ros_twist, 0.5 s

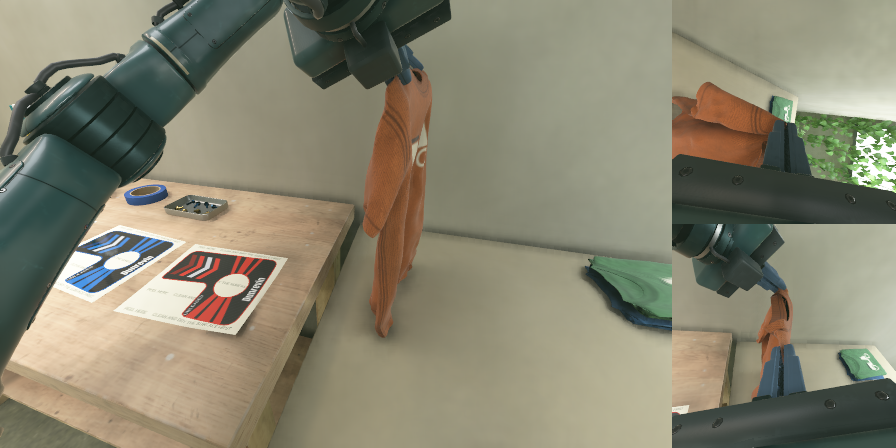R 444 21 402, 87 -29 -39, -12 -90 42, 3. L 602 0 411, 37 -75 -55, -10 -62 78, 3. Base. Head 12 30. Camera 118 19 400, 85 18 -50, 21 -98 0

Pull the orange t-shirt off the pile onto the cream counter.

right_twist: {linear: {x: 0.017, y: -0.080, z: -0.035}, angular: {x: 0.03, y: 0.06, z: -0.11}}
right_gripper: {position: 0.001}
left_twist: {linear: {x: 0.016, y: -0.091, z: -0.035}, angular: {x: 0.09, y: -0.02, z: -0.07}}
left_gripper: {position: 0.001}
cmd_vel: {linear: {x: 0.000, y: 0.000}, angular: {z: 0.000}}
head: {pan: 0.00, tilt: 0.00}
